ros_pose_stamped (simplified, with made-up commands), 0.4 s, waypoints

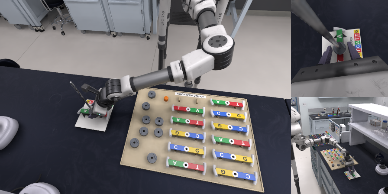R 736 -408 54, 7 -64 -76, -99 -11 1, 49. Base. Camera 1009 -79 668, -52 -14 -84, -17 98 -6
pose: {position: {x: 0.7357, y: -0.4084, z: 0.0542}, orientation: {x: 0.702, y: -0.624, z: 0.254, w: 0.231}}
gripper: {position: 0.0492}
base: {forward: 0.0000, left: 0.0000, turn_left: 0.000}

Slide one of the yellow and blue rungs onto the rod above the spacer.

pose: {position: {x: 0.7379, y: -0.3637, z: 0.0906}, orientation: {x: 0.699, y: -0.627, z: 0.254, w: 0.231}}
